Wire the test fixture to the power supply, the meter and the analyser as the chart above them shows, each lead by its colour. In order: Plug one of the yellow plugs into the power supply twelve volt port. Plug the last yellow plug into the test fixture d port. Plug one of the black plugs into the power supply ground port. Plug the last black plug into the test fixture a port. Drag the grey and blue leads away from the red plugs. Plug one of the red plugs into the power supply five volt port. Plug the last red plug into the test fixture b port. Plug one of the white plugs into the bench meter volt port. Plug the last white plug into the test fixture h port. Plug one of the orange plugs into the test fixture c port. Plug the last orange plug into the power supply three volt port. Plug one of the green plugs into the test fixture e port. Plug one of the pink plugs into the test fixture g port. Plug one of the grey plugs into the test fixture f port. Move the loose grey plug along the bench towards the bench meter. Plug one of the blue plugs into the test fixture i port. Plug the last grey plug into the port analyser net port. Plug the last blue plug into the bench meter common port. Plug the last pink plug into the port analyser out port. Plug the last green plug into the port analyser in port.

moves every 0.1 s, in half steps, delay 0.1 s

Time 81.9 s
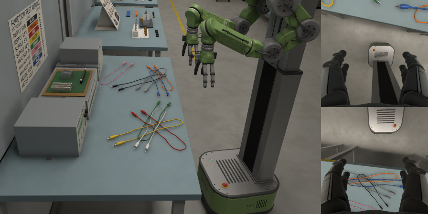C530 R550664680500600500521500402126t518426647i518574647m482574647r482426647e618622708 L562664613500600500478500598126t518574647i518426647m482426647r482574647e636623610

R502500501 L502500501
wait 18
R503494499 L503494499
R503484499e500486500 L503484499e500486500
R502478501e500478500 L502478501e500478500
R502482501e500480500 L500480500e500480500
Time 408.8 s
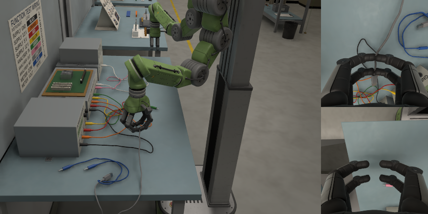C530 R498676747500600500507500400020t519482631i518518631m482518630r482482631e536626681 L485671508501600500415500447000t518506630i518496631m482493630r482508630e541631555

L455474619502510501500
L458480621502510501500t500485490i500523481m500523483r500477483
L463484622502510501500t499488492i500520485m500520486r500480486
L473492623503512499500t499490493i500517488m500516489r500483489
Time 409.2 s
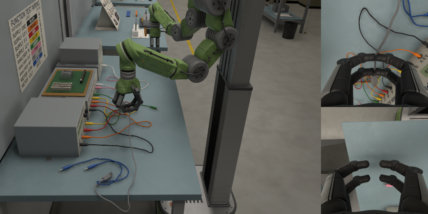C530 R499676747500600500507500400020t519482631i518518631m482518630r482482631e536626681 L474665536500600499411500454000t519506629i518496630m482493630r482508630e542629561

L482500624503512499500t500492495i500513491m500513492r500487492
L495510622502512501500t500495497i500510494m500509495r500491495
L506518619502512501500t500498499i500506497m500505498r500495498
L514524616503514499500
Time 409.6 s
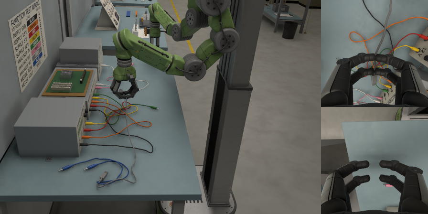C530 R498676747500600500507500400020t519482631i518518631m482518630r482482631e536626681 L470666562500600499408500462000t518507630i518496631m482493631r482508630e543631564

L516526613503514499500m500506497
L517528611503514502500
L518530609503512502500
L520534606502512501500
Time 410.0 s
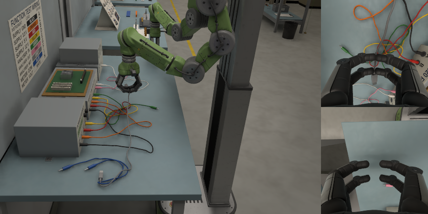C530 R499676747500600500507500400020t519482631i518518631m482518630r482482631e536626681 L473671586500600499404500471000t518507630i518496631m482492631r482508631e543636567

L522538595501512503500
L523544580501512505500
L525550565502512508500
L525554553501510510500
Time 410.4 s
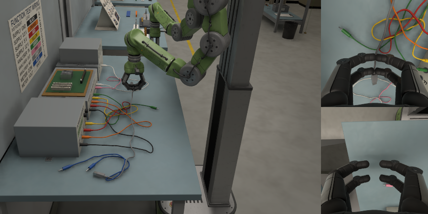C530 R498677747500600500507500400020t519482631i518518631m482518630r482482631e536626681 L477680605498600499402497479000t518507630i518496631m482492631r482508631e544640569

L525556544500508512500
L520554534499506513500
L515554522500504516500
L509550512500502516500
